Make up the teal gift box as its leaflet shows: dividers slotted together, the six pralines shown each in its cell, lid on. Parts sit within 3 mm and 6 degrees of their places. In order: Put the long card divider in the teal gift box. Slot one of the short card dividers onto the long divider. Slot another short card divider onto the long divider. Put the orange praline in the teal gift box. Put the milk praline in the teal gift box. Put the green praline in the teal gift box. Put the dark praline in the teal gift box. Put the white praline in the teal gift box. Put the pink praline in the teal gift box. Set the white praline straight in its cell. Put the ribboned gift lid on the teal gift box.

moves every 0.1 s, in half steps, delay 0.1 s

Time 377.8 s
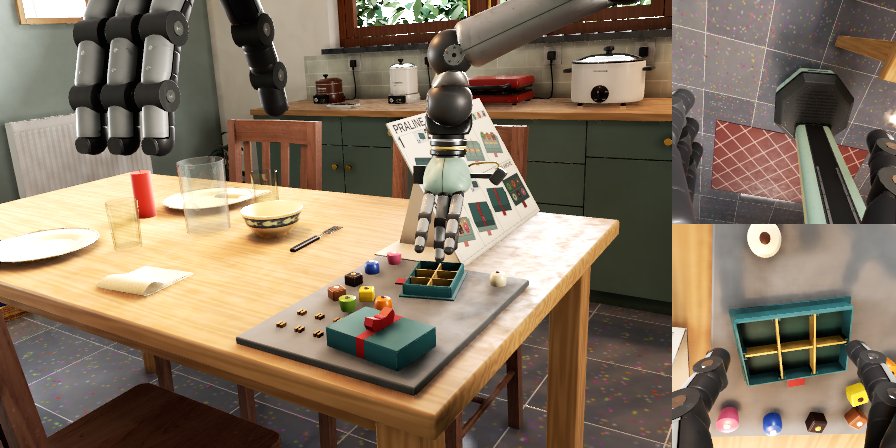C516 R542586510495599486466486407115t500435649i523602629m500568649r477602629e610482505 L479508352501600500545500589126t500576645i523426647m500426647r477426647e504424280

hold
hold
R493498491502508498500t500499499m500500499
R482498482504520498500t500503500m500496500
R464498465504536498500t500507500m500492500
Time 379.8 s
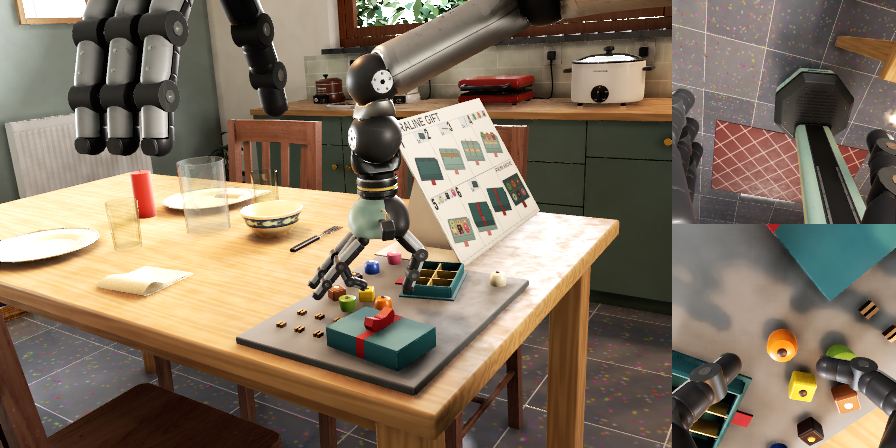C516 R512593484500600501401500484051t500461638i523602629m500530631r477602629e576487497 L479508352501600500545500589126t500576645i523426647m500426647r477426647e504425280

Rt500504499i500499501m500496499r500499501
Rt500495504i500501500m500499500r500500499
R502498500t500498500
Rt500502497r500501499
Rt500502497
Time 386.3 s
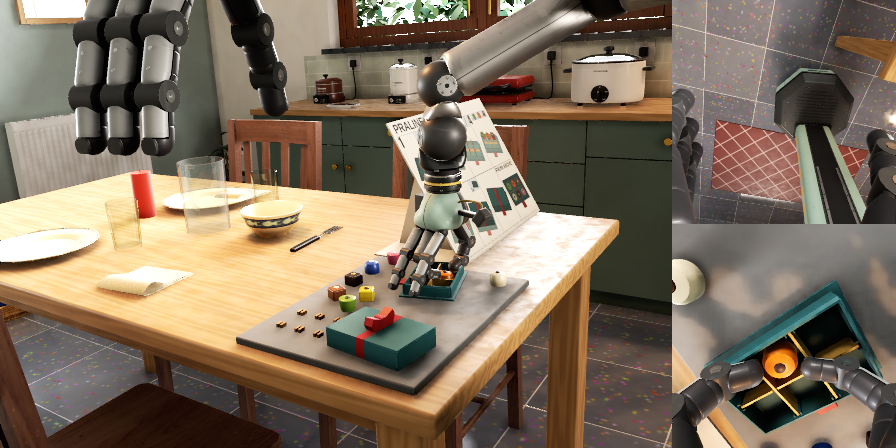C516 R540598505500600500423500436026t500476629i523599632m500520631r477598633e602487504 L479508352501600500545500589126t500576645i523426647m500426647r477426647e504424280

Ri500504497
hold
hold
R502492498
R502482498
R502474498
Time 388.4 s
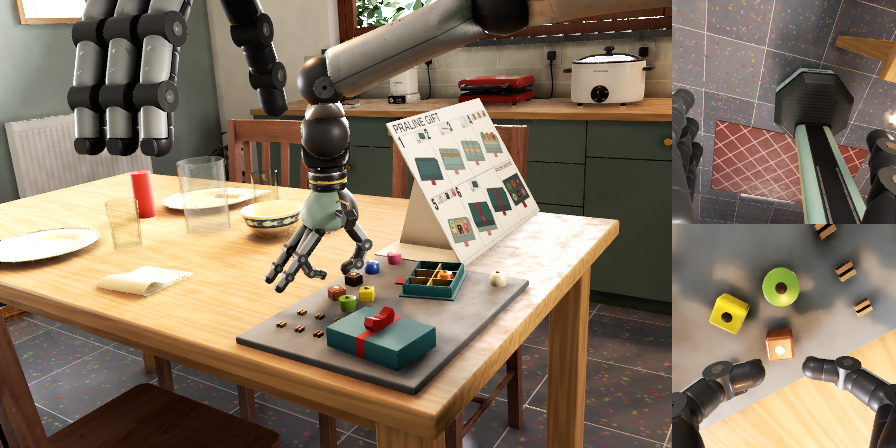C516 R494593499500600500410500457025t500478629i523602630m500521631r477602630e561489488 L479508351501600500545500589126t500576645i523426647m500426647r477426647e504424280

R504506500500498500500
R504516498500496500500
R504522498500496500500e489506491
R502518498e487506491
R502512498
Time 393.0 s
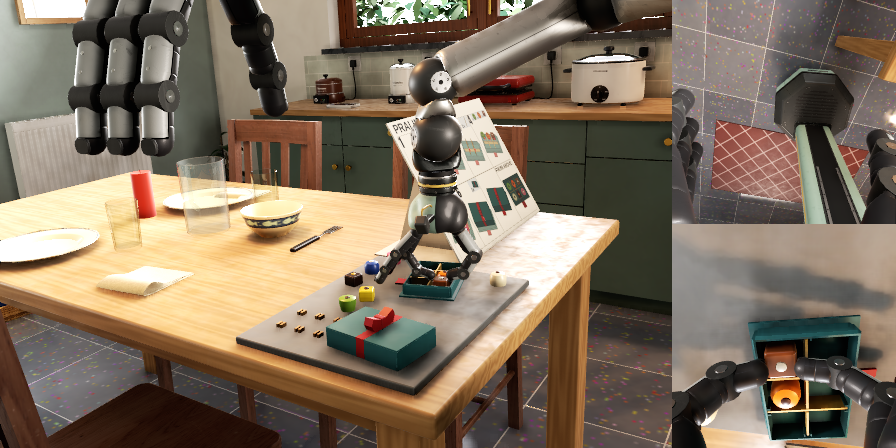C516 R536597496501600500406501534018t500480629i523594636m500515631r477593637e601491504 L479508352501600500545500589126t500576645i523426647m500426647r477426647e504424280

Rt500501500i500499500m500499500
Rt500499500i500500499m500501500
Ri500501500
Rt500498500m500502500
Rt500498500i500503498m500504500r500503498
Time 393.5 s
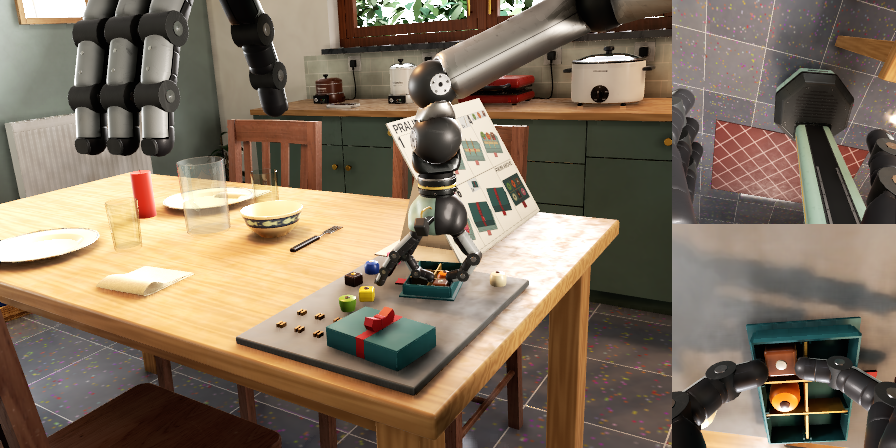C516 R536597496501600500406501534019t500479629i523595635m500516631r477593637e601491504 L479508352501600500545500589126t500576645i523426647m500426647r477426647e504424280

Rt500499500i500504496r500506495
Rt500501500i500504497r500507494
hold
Ri500504497r500507494
Ri500504497
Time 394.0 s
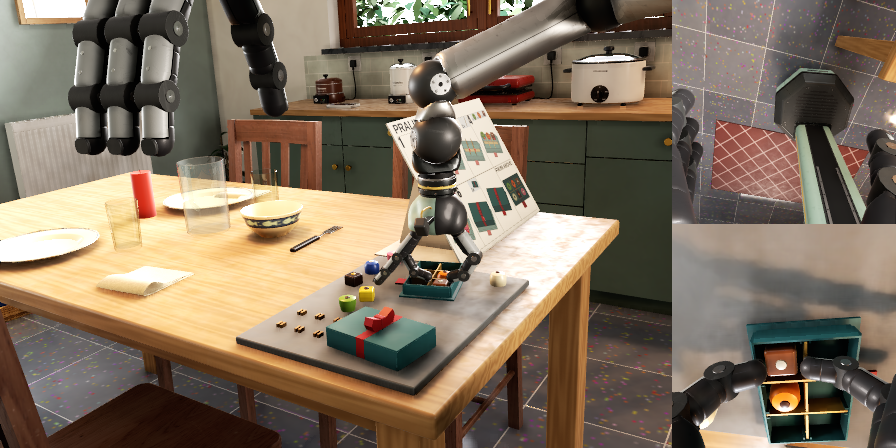C516 R536597496501600500406501534023t500479629i523597634m500519631r477597634e601491504 L479508352501600500545500589126t500576645i523426647m500426647r477426647e504424280

Ri500504496
Rr500502498
Ri500504496
R502492500i500502498
R502482500
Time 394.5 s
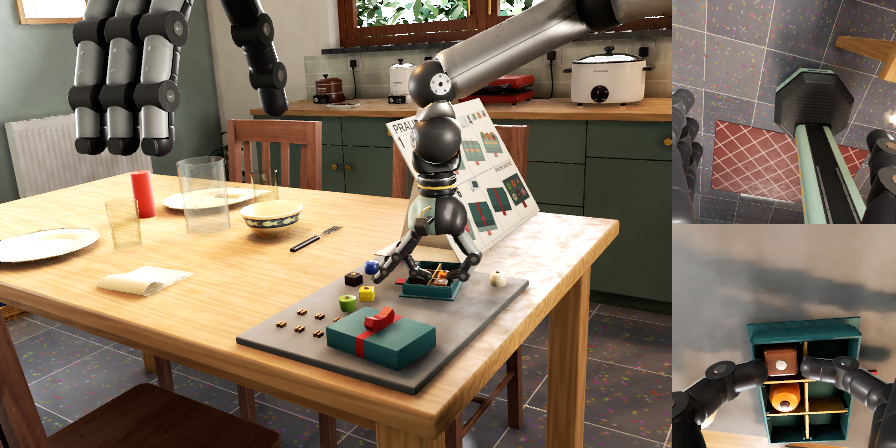C516 R536597496501600500406501534022t500479629i523598633m500519631r477602629e601491504 L479508352501600500545500589126t500576645i523426647m500426647r477426647e504424280

R502474498
R498470496t500498500i500502498m500501500
R481470492500498500500t500496500m500503500
R459472488500494500500i500503497m500503499
R428476481500486500500e428486487
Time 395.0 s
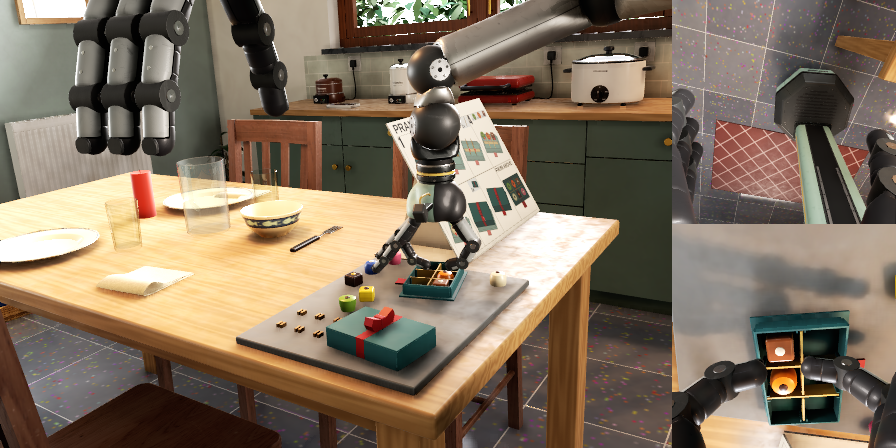C516 R533590496500600500406500533026t500477629i523595635m500521631r477602629e598489504 L479508352501600500545500589126t500576645i523426647m500426647r477426647e504424280

R409484475500480500500i500505496
R396494470502480502500m500501500
R394502470502480502500
R407508475500480502500i500504496
R426514479500482502500i500504497
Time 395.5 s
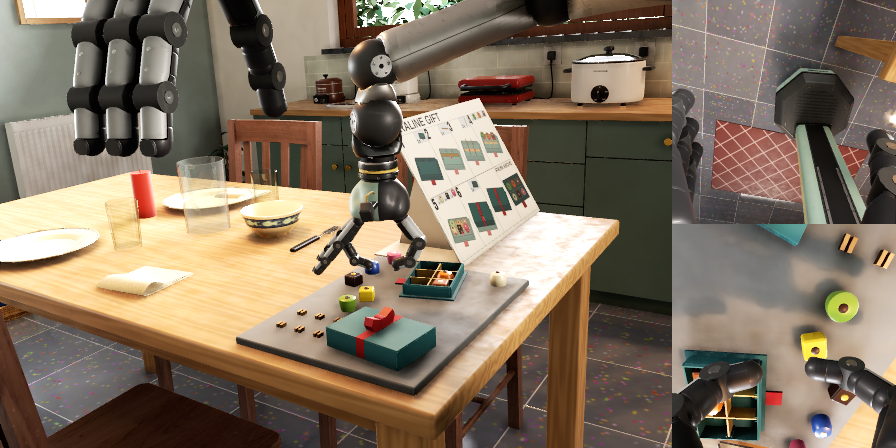C516 R507589489500600500401500516029t500475629i523599632m500523630r477602629e573488496 L479508352501600500545500589126t500576645i523426647m500426647r477426647e504424280

R452518487
R475516492i500504496
R492508497i500502498
R500502498
R502500500500500500500
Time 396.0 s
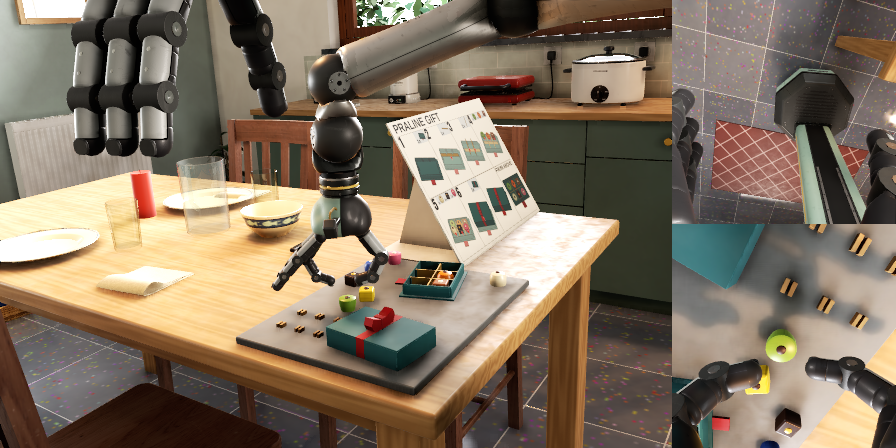C516 R498592487500600500401500510030t500475629i523603629m500523630r477602629e566491492 L479508351501600500545500589126t500576645i523426647m500426647r477426647e504424280

hold
hold
R502506498
R502516498500498500500
R504520500
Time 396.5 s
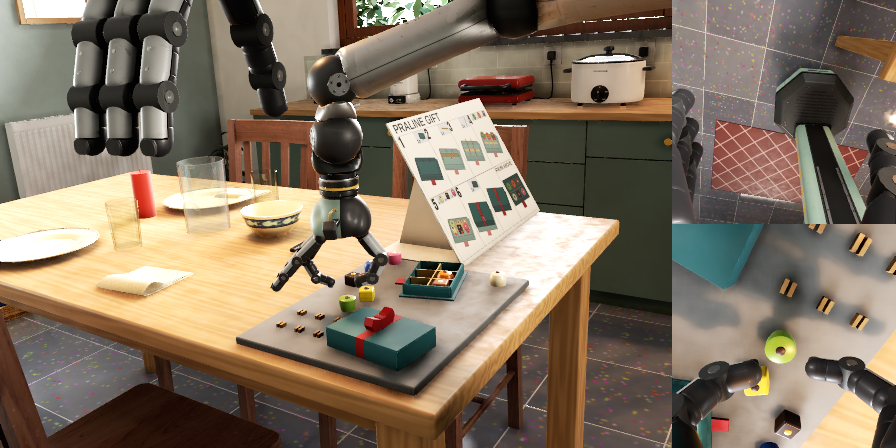C516 R498594487500600500401500510030t500475629i523603629m500523630r477602629e565492491 L479508351501600500545500589126t500576645i523426647m500426647r477426647e504424280

R502518500
R502514498
R502510498e491498495
Re494498497
hold
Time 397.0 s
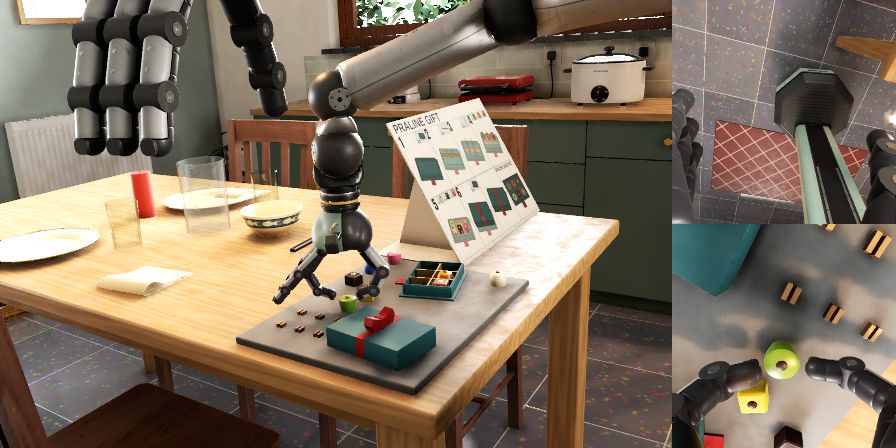C516 R498598487500600500400500509030t500475629i523603629m500523630r477602629e564493490 L479508351501600500545500589126t500576645i523426647m500426647r477426647e504425280

hold
Rt500502500m500498500
Rt500505500m500495500
hold
Rt500504500m500495500
Rt500503500m500495500
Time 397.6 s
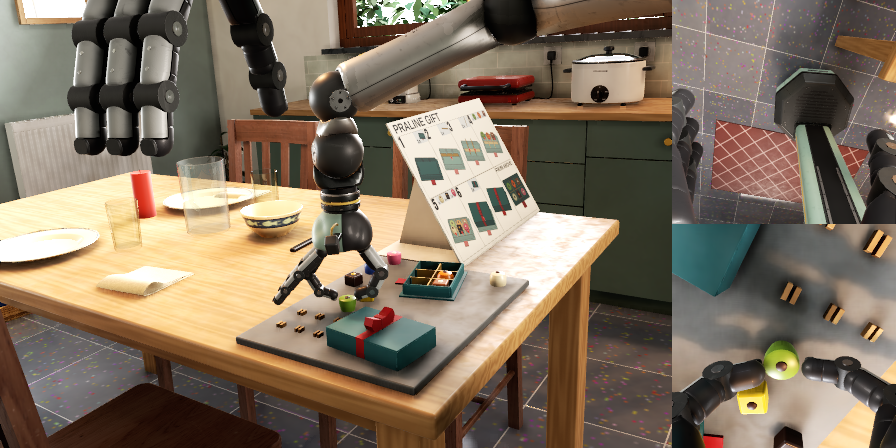C516 R498598487500600500400500509022t500479629i523603629m500519630r477602629e564493491 L479508352501600500545500589126t500576645i523426647m500426647r477426647e504425280

Rt500503500m500495500
Rt500500499i500498502m500498499r500499501
Rt500500498i500495504m500498498r500495504
Ri500494505r500494505
Rt500503499i500494505m500496499
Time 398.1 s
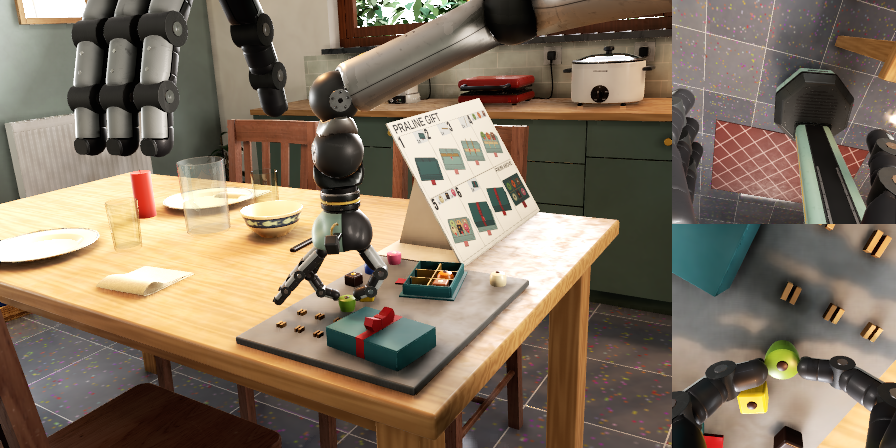C516 R498598487500600500400500509020t500479629i523600631m500517631r477600631e564493491 L479508351501600500545500589126t500576645i523426647m500426647r477426647e504425280

Rt500503499i500495504r500495504
hold
hold
R502490500
R502482500
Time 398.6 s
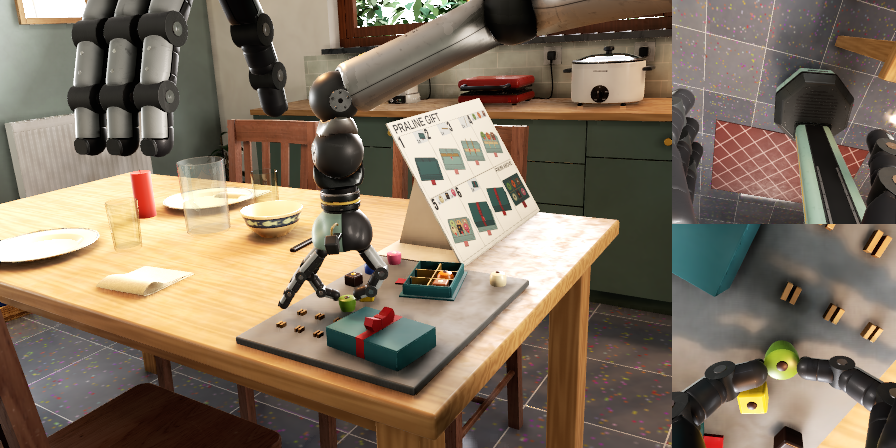C516 R498598487500600500400500509020t500479629i523594636m500517631r477594636e564493491 L479508351501600500545500589126t500576645i523426647m500426647r477426647e504425280

R502474498i500498501m500496498r500499501
R504470500
R517466508
R536464520t500502499r500500499
R564468538
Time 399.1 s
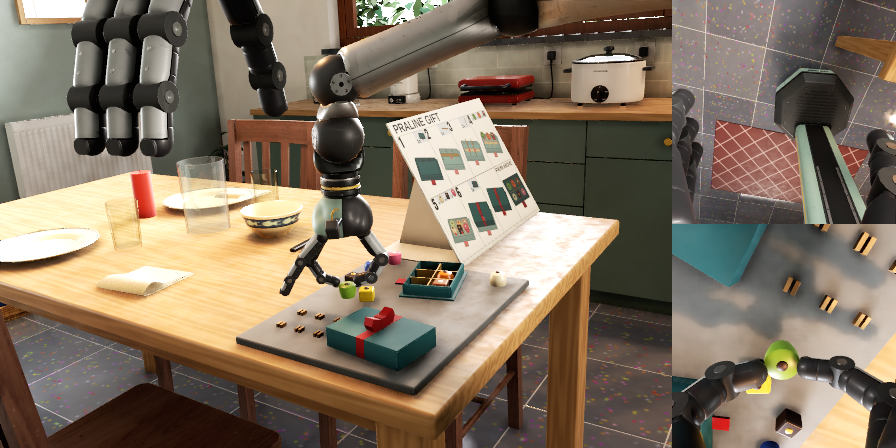C516 R500591488500600500400500509020t500479629i523592637m500517631r477594637e569489494 L479508351501600500545500589126t500576645i523426647m500426647r477426647e504425280

R586476552
R596484559r500500501e588486535
R601492560e591488529
R601500560e589494523
R596506557r500502498e582498518
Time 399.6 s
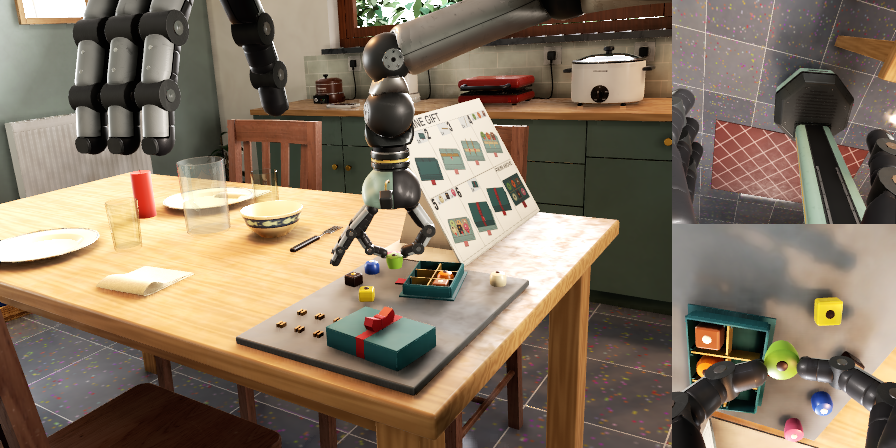C516 R524586503499600500400499509020t500479629i523592637m500517631r477594636e594485503 L479508352501600500545500589126t500576645i523426647m500426647r477426647e504424280

R588510551502498500500
R573512543
R549516527
R525516512
R508508503
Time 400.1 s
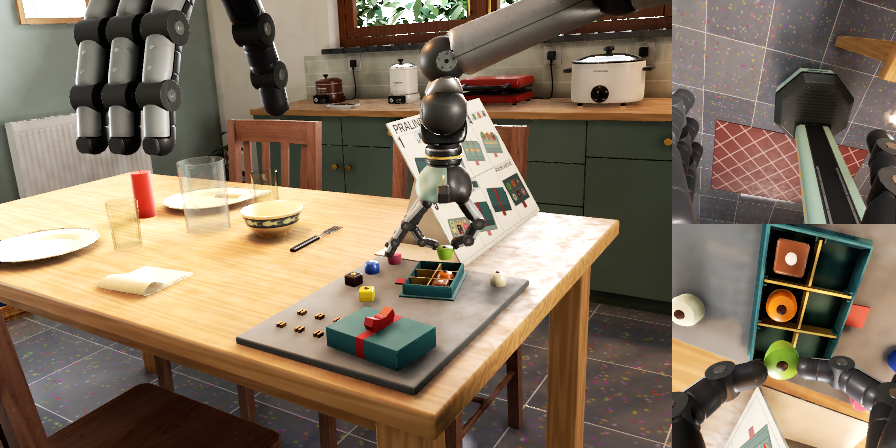C516 R542590514500600500400500509020t500479629i523592637m500517631r477592638e609486505 L479508352501600500545500589126t500576645i523426647m500426647r477426647e504424280

R502500500
hold
hold
hold
R500498498
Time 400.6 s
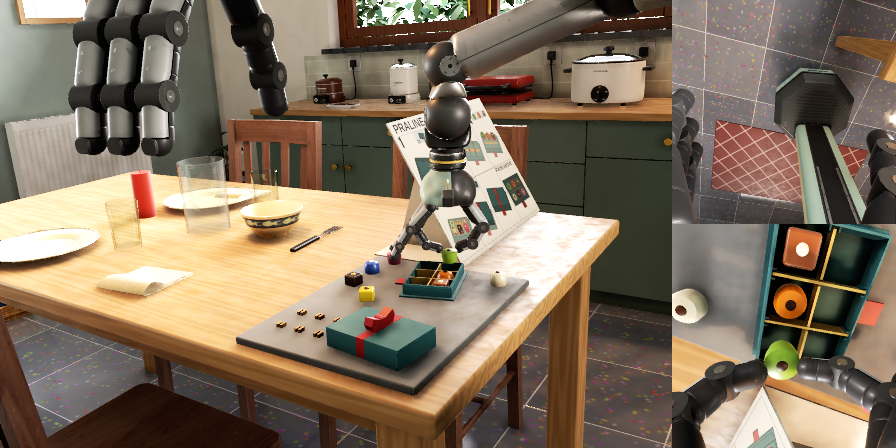C516 R543591514500600500400500509020t500479629i523592637m500517631r477592638e609487505 L479508352501600500545500589126t500576645i523426647m500426647r477426647e504424280

hold
R498498496
hold
hold
hold
R502506498
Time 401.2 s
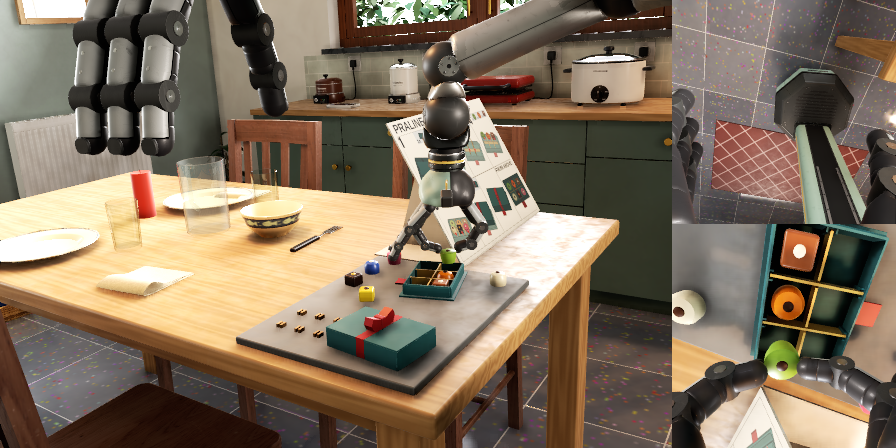C516 R542591514500600500400500509020t500479629i523592637m500517631r477592638e608487505 L479508352501600500545500589126t500576645i523426647m500426647r477426647e504424280

R504516498
R504520498
R502518498
R502514498
R502510498
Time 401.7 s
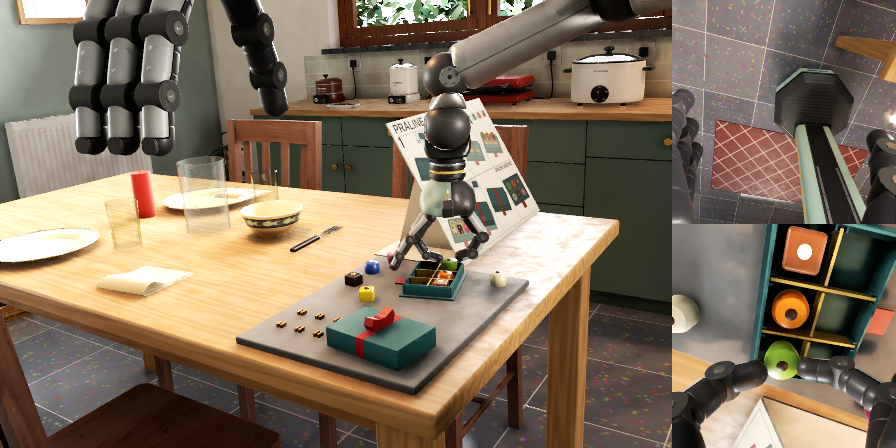C516 R543596514500600500400500509020t500479629i523592637m500517631r477592638e607488505 L479508352501600500545500589126t500576645i523426647m500426647r477426647e504424280

R502506498
R500502498t500501500m500497498r500504497
Rm500499499r500501499
Rt500499500m500501500r500501500
R502498498
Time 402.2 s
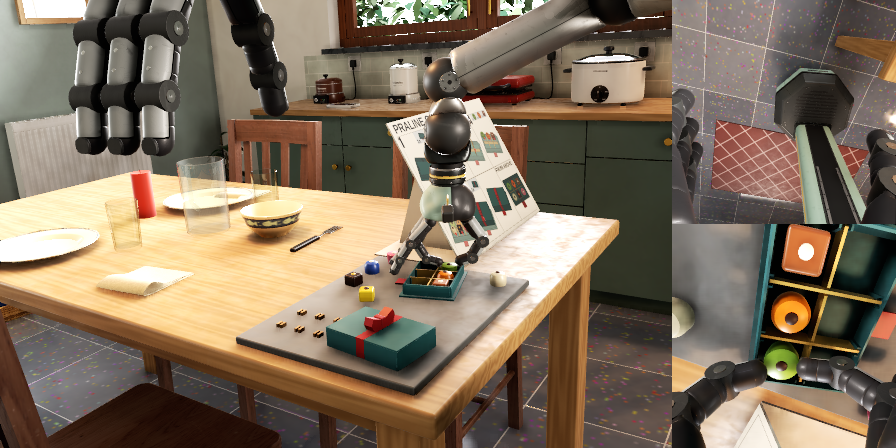C516 R543597514500600500400500509020t500479630i523592637m500517631r477591638e607489504 L479508352501600500545500589126t500576645i523426647m500426647r477426647e504424280

Rm500502500r500501499
Rt500498500i500504497m500504500r500505496
Rt500499500i500507495r500507494
Ri500508494r500508493
Ri500506495r500507495
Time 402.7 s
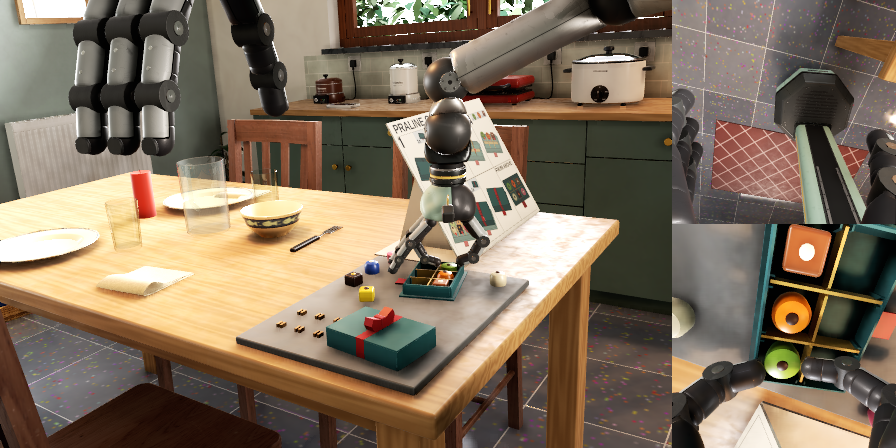C516 R543597514500600500400500509025t500478629i523598633m500521631r477597633e607489504 L479508352501600500545500589126t500576645i523426647m500426647r477426647e504424280

Ri500504497r500505496
Ri500503498
hold
hold
hold
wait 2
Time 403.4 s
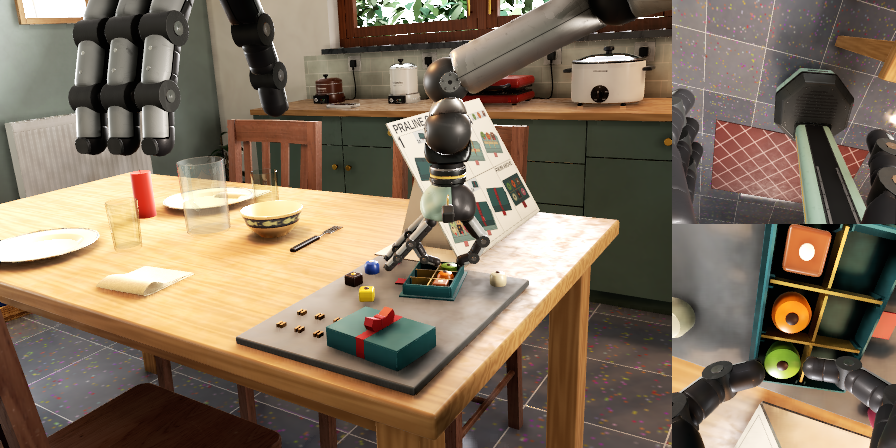C516 R543597514500600500400500509026t500477629i523602630m500521631r477602629e607489504 L479508352501600500545500589126t500576645i523426647m500426647r477426647e504424280

hold
R502490498
R502480498
R502472500
R500470498498500498500
R482470498498492498500
R457472496500480500500
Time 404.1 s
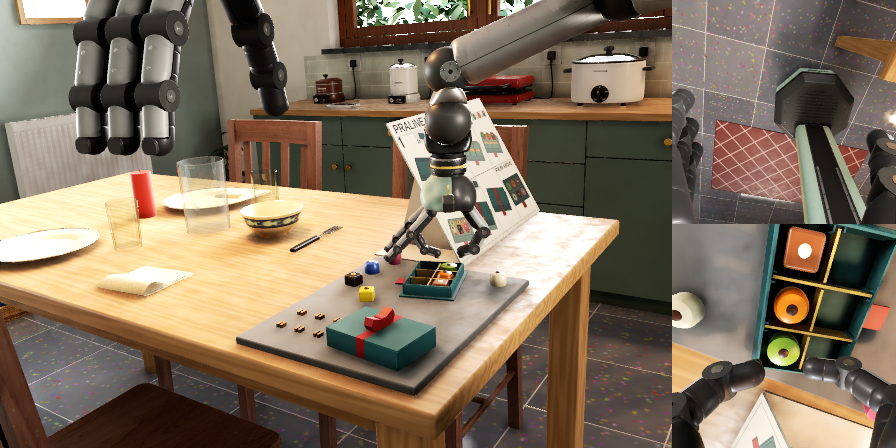C516 R543591514500600500400500508026t500477629i523602630m500521631r477602629e607487505 L479508352501600500545500589126t500576645i523426647m500426647r477426647e504424280

R425478496500456500500e423486492
R401484494500434500500e394488487
R381492494502422500500e373494473
R381502494502422500500e367500459
R395508495500428502500e381502456
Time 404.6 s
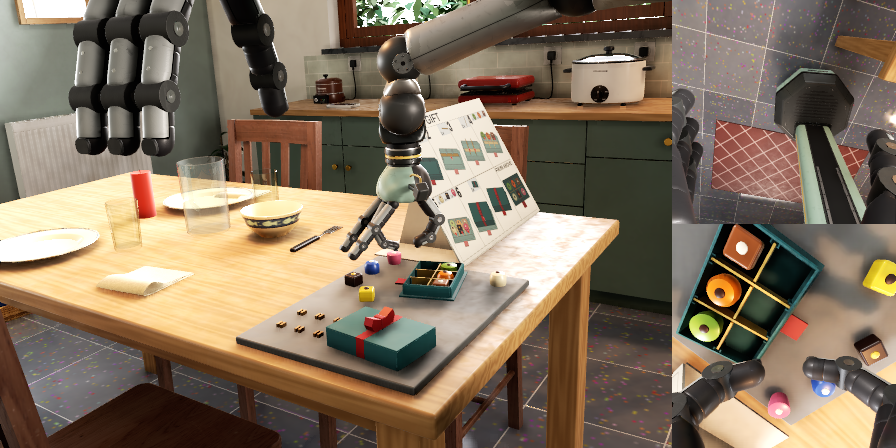C516 R518588513501600499410500457026t500477629i523602630m500521631r477602629e580485499 L479508352501600500545500589126t500576645i523426647m500426647r477426647e504424280

R419512494500440502500
R449516497502464502500
R472516497
R490512499
hold
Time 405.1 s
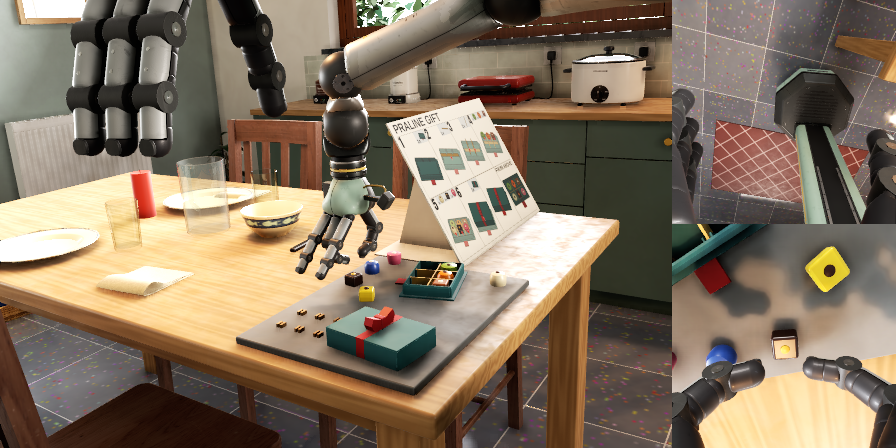C516 R501592513501600499431500428026t500477629i523602630m500521631r477602629e565487491 L479508351501600500545500589126t500576645i523426647m500426647r477426647e504424280

hold
hold
R502506498
R504516498
R504522498502502500500
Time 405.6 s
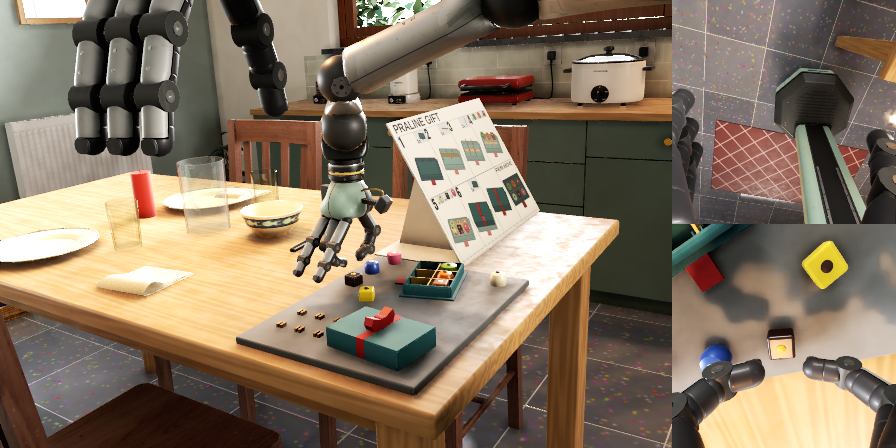C516 R501594513500600500431500428026t500477629i523602630m500521631r477602629e565488491 L479508351501600500545500589126t500576645i523426647m500426647r477426647e504424280

R502520498
R502514498
R502508498
hold
R502500500
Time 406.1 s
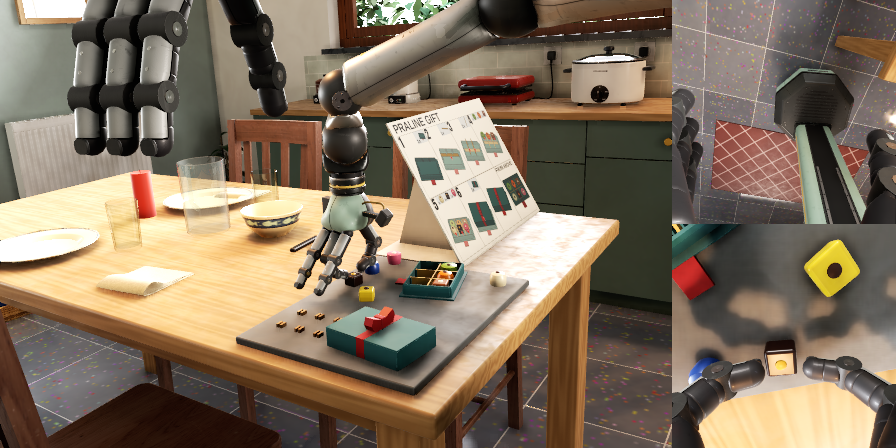C516 R501598513500600500430500429026t500477629i523602630m500521631r477602629e564491490 L479508352501600500545500589126t500576645i523426647m500426647r477426647e504424280

Rt500502500m500498500
Rt500505500m500494500
hold
Rt500504500m500494500
Rt500503500m500494500
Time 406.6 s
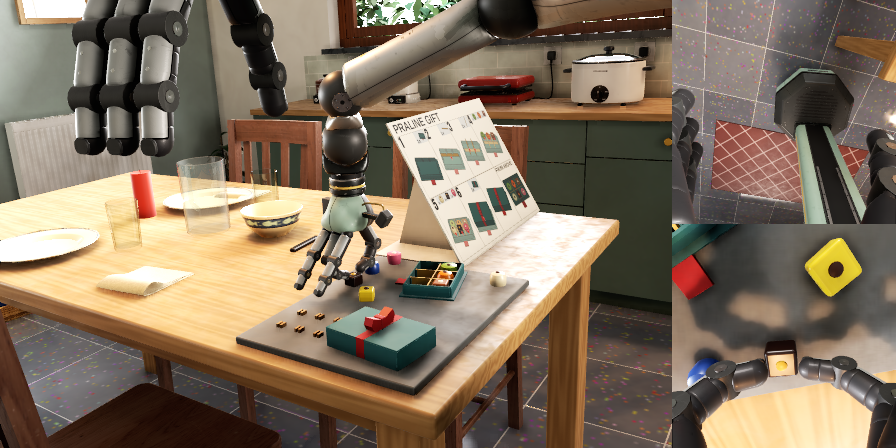C516 R501598513500600500430500429018t500481629i523602630m500517631r477602629e564491490 L479508352501600500545500589126t500576645i523426647m500426647r477426647e504424280

R504498498t500500498m500497498r500499501
Rt500500498i500498502r500496504
Ri500497503r500494505
Ri500496503r500495504
Rt500503499m500497499
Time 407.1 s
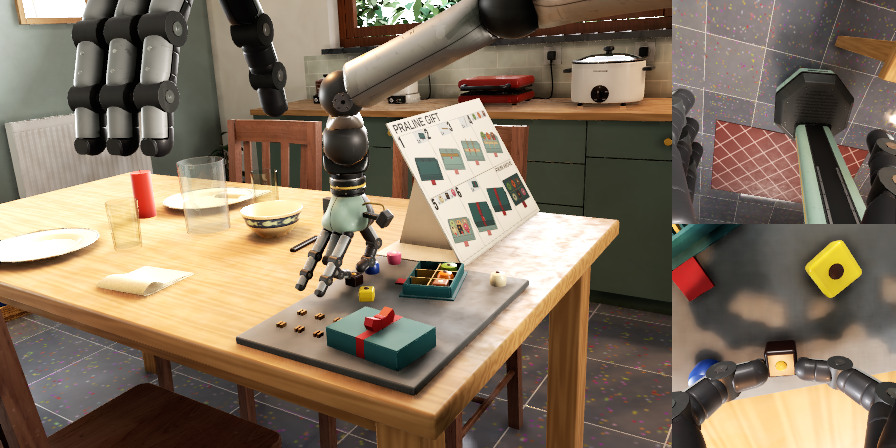C516 R501598513500600500430500429018t500480629i523600632m500515630r477598633e564491491 L479508352501600500545500589126t500576645i523426647m500426647r477426647e504424280

Ri500498502r500497502
R502496498i500496503r500497502
R502490498
R502482498t500502499i500498502
R502474500i500498501r500499501
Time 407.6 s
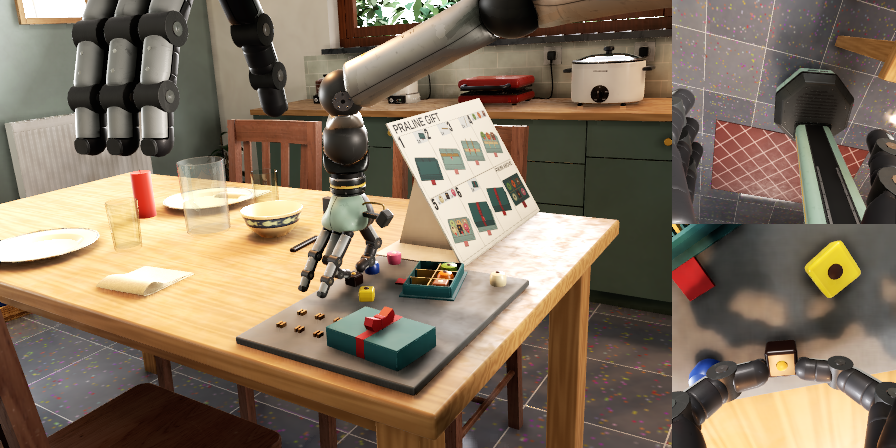C516 R501597513500600500430500429018t500480629i523595636m500516631r477594636e565490491 L479508352501600500545500589126t500576645i523426647m500426647r477426647e504424280

R506470497
R521464494500492500500i500499500r500499501
R545462491500482500500i500499500
R577470488500470500500
R605482483498458500500e599470542
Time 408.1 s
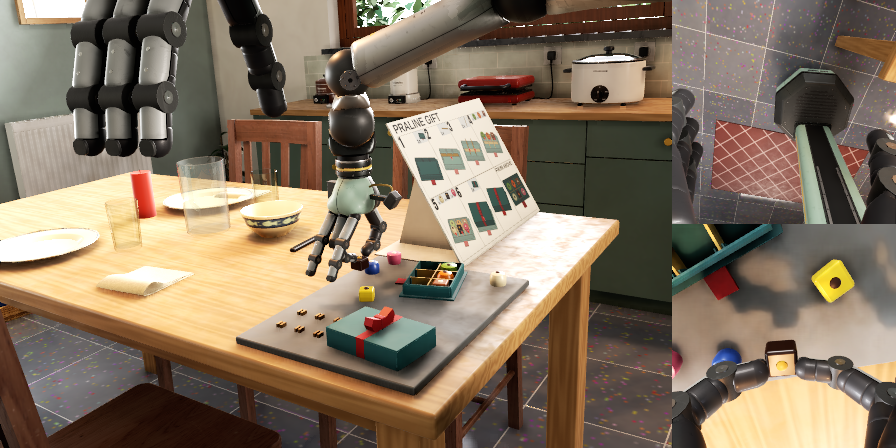C516 R508589512500600501437501423018t500480629i523593636m500516631r477593637e576483497 L479508351501600500545500589126t500576645i523426647m500426647r477426647e504424280

R609496483498454500500e600480536
R593506485498456500500e579492522
R559516488500474500500e543502510
R531518493
R512510497
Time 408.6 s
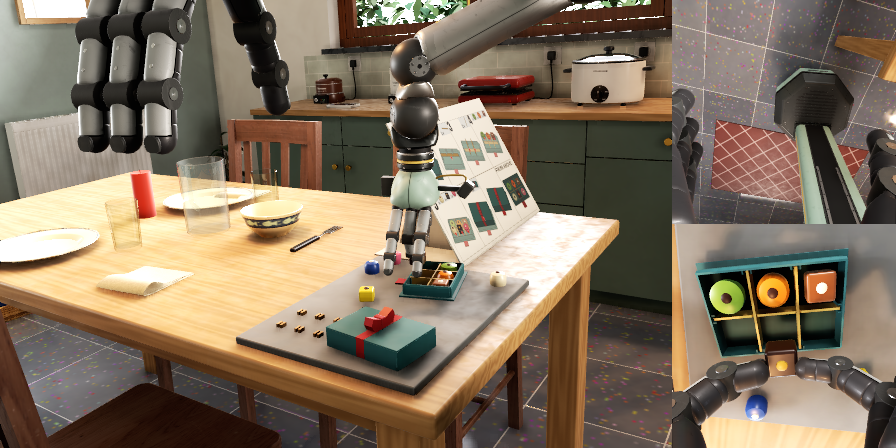C516 R530590508499600500465500406018t500480629i523592637m500516631r477593637e595481503 L479508352501600500545500589126t500576645i523426647m500426647r477426647e504425280

hold
R502498498
hold
hold
hold
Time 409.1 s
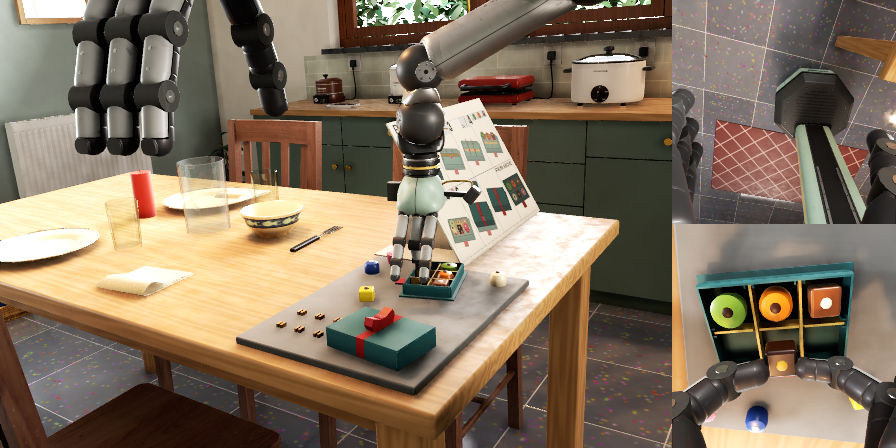C516 R531591508500600500465500406018t500480629i523592637m500516631r477593637e595481503 L479508352501600500545500589126t500576645i523426647m500426647r477426647e504424280

R500506500
R500516502500498498500
R500520500
R500518498
R502516498
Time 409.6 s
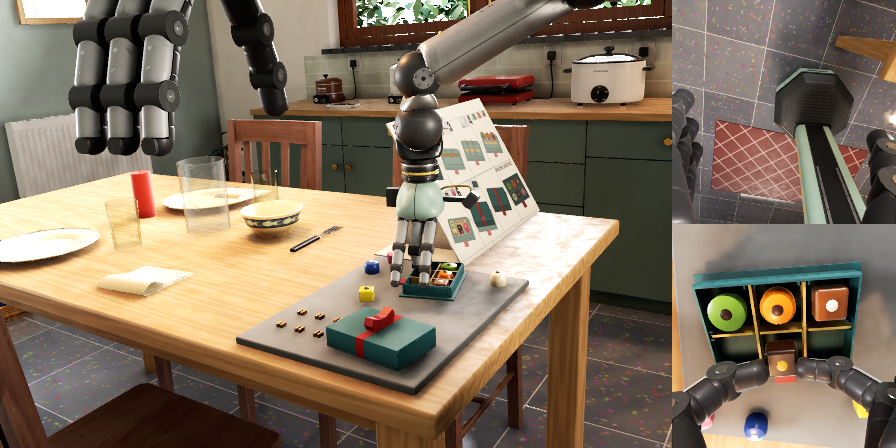C516 R531595508501600500466500406018t500480629i523592637m500516631r477593637e593483503 L479508352501600500545500589126t500576645i523426647m500426647r477426647e504425280

R502510498
R502506498
Rm500497499
Rt500501500m500499500
Rt500499500m500501500
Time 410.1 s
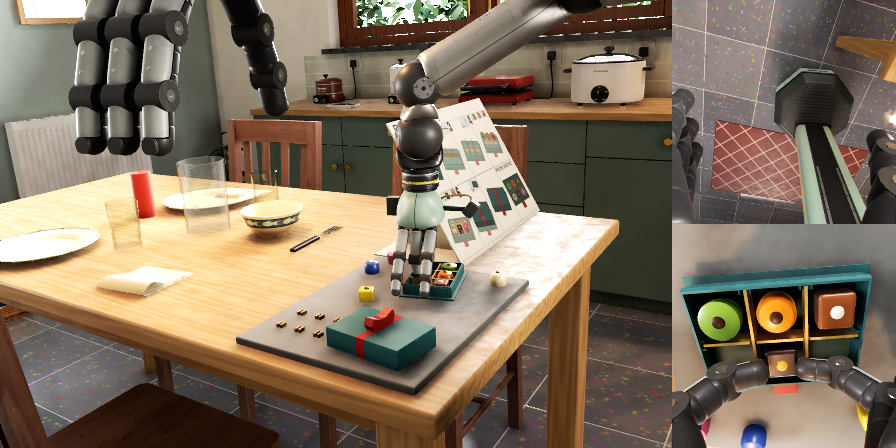C516 R531597508501600500466500406018t500480629i523592637m500516631r477593637e593484503 L479508352501600500545500589126t500576645i523426647m500426647r477426647e504425280

R502498500
Rt500498500m500502500
Ri500504498m500503500r500504497
Rt500499500i500506496r500506495
Ri500507495r500507494
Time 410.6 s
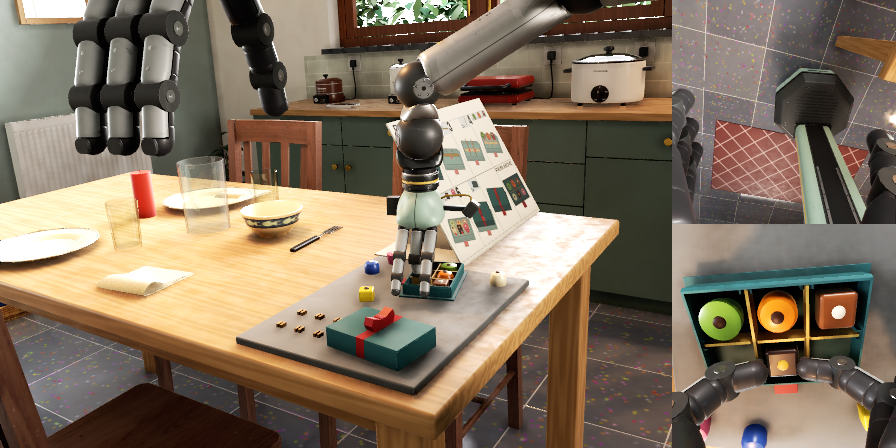C516 R531597508501600500466500406021t500479629i523595635m500518631r477594636e593484503 L479508352501600500545500589126t500576645i523426647m500426647r477426647e504425280

Ri500506495r500506495
Rt500501500
Ri500503497r500503498
hold
hold
R500490498
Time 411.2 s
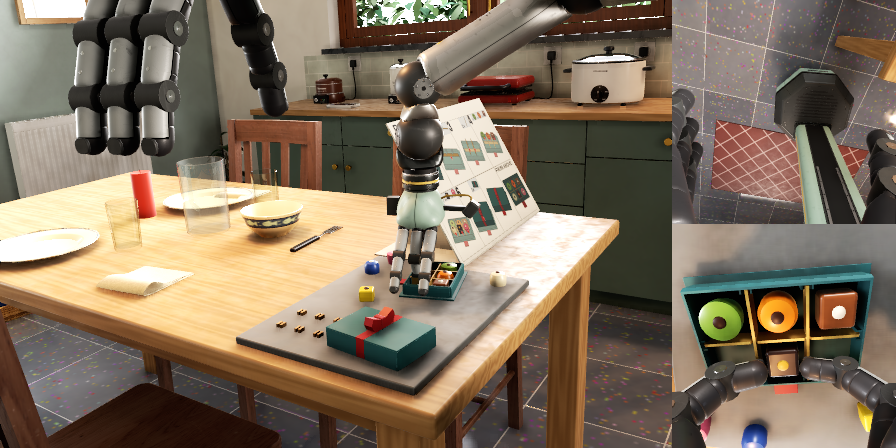C516 R531597508501600500466500406022t500479629i523602629m500519631r477603629e593484503 L479508352501600500545500589126t500576645i523426647m500426647r477426647e504425280

R500482498i500501500
R502474498
R508470497t500498500m500501499
R523468494t500496500m500504499
R549470489
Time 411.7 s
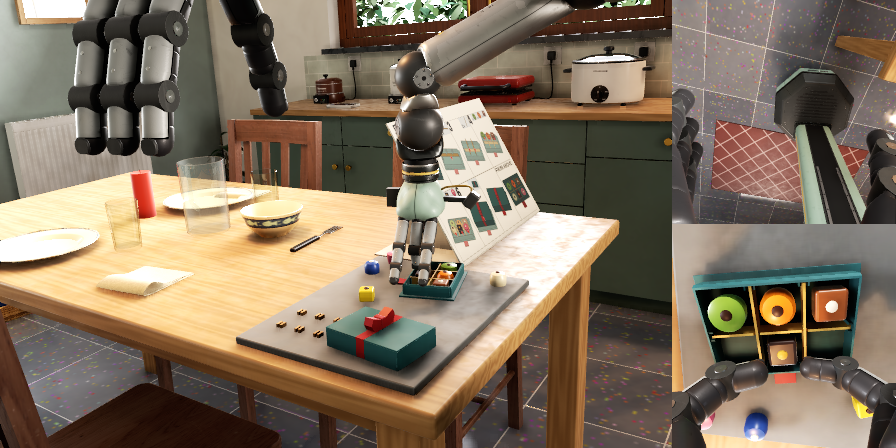C516 R532592508500600500466500406023t500479629i523603629m500519631r477602629e597481503 L479508352501600500545500589126t500576645i523426647m500426647r477426647e504424280

R581480482500502502500m500503500
R604492477
R604504477
R591512481502500500500
R559518488
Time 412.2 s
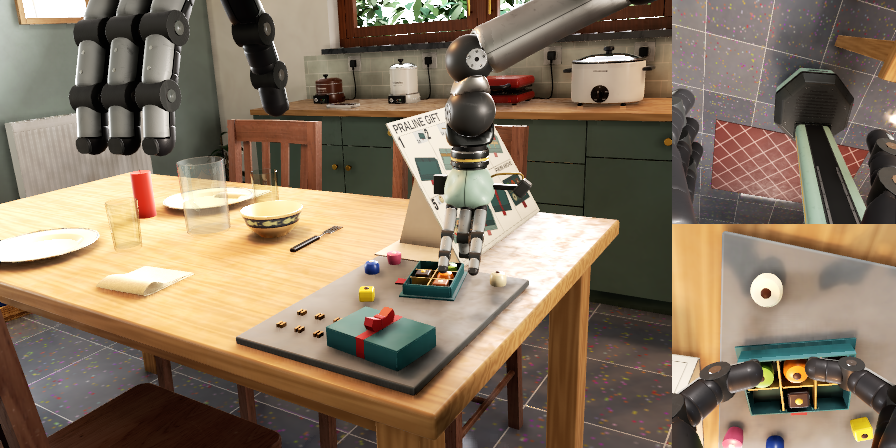C516 R555590503499600500465500406029t500476629i523603629m500522630r477602629e623484504 L479507352501600500545500589126t500576645i523426647m500426647r477426647e504425280

R531518493
R512510495
R504502496
hold
hold
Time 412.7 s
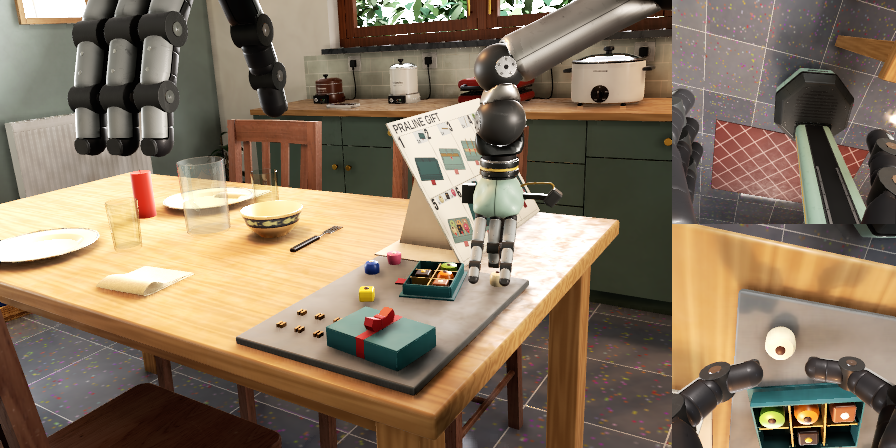C516 R561593502500600501465501406029t500476629i523603629m500522630r477602629e626485503 L479508352501600500545500589126t500576645i523426647m500426647r477426647e504425280

R502510500
R502520500498500500500
R502526500
R502524500
R502518498e492512501
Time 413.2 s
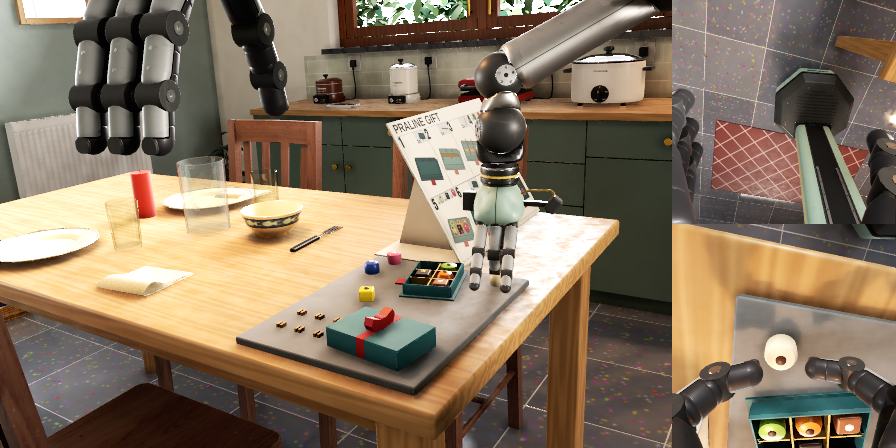C516 R561597502500600500465500406029t500476629i523603629m500522630r477602629e624486504 L479508352501600500545500589126t500576645i523426647m500426647r477426647e504425280

R502510498e496514498
hold
R502498498500502500500
R500498498
Rt500503500m500499500
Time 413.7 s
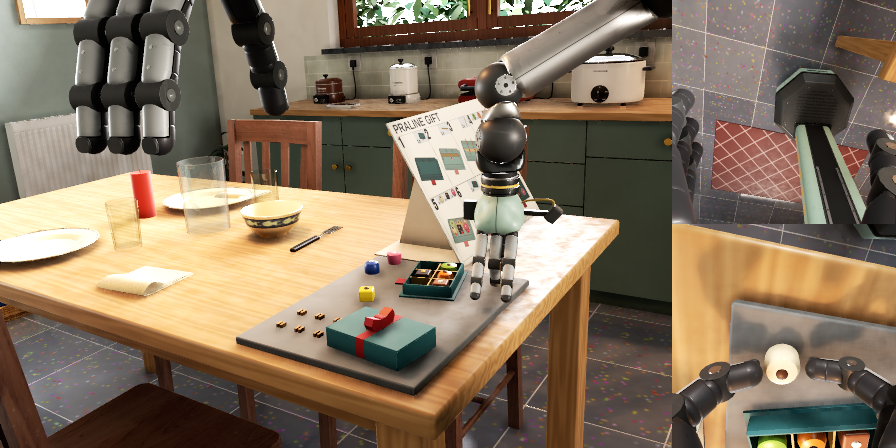C516 R562600502500600500464500407029t500476629i523603629m500522630r477602629e624488504 L479508352501600500545500589126t500576645i523426647m500426647r477426647e504424280

Rt500507500m500495500
Rt500506500
Rm500495500
Rm500495500
Rt500499499i500499501m500498499
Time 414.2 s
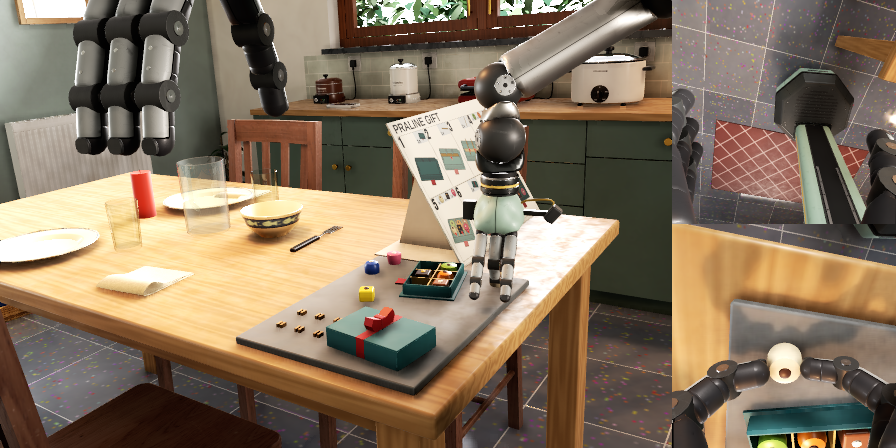C516 R562600502500600500464500407020t500480629i523602629m500518631r477602630e624488504 L479508352501600500545500589126t500576645i523426647m500426647r477426647e504424280

Ri500497502r500497502
Rt500501498i500496503m500497498r500496503
Rt500502499i500496503m500497499r500496503
Ri500494504r500494504
Rr500495504
Ri500496503
R500490498r500498502
